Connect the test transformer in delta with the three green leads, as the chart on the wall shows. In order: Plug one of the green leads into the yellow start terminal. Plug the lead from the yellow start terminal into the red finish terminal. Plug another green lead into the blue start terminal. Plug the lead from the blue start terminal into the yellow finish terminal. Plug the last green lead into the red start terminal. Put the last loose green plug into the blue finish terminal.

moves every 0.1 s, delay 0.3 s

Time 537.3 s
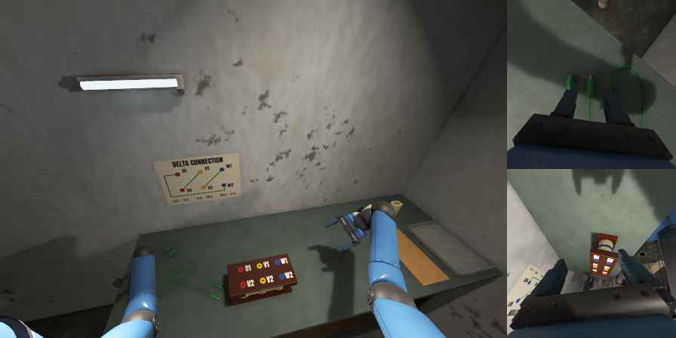C534 R585675372443581509534534412094e584632295 L373730339473594479440500580047e425649286

L500511500
L500506500
hold
L500503500500500500469
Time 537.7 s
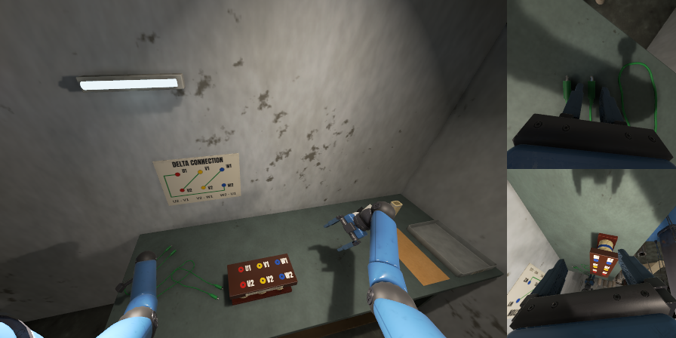C534 R586675372443581509534534412094e584632295 L373739339472594480442500582031e424648288

hold
hold
hold
hold
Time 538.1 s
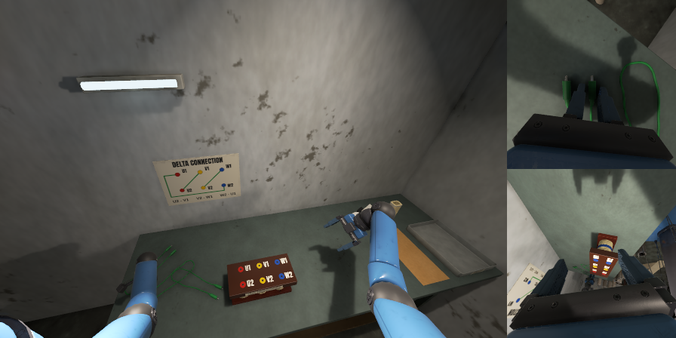C534 R585675372443581509534534412094e583632295 L372739339472594480442500582013e423648289

hold
L499496500501500500500
L500487500503499499500
L499473501506498498500
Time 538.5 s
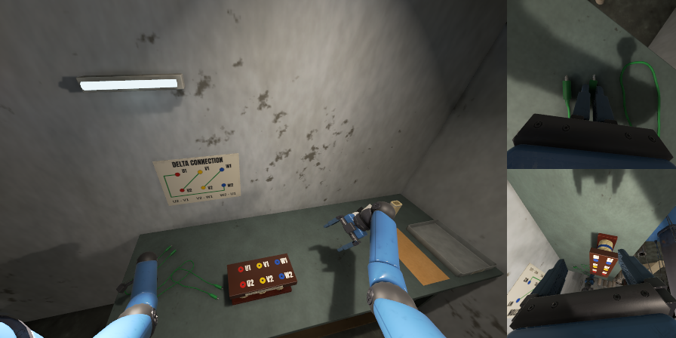C534 R585675372443581509534534412094e583632295 L373739339472594480442500582012e423648289

L498461502509498497500
L498455502511498496500
L497454502513497496500
L495454502514497495500
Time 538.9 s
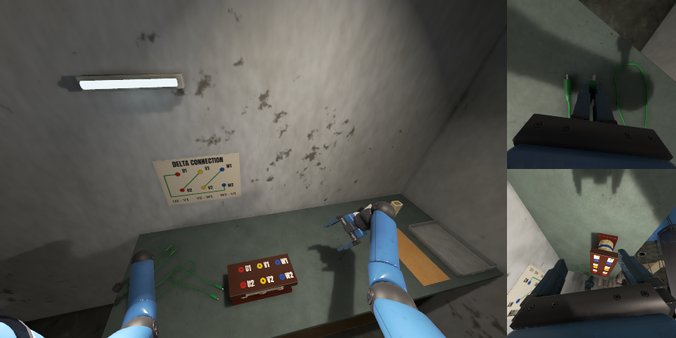C534 R586675372443581509534534412094e584632294 L373728339475596488440494580012e427653279

L494454503514497495500
L494453503515497495500
L494454502515497494500
L494453501515497494500
